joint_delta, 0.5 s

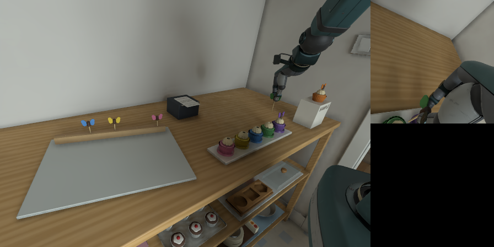R joints 72 18 117 8 0, 237 -499 998, 0 1 -100, 30 -95 0, 1, tips 15 35 124, 16 57 125, 7 45 62. Torso joints 636. Base. Camera 268 265 1213, 36 -81 -47, -90 -44 7

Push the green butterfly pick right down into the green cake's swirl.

R510511502482496499t501510497i501491497m500499501 B500500500
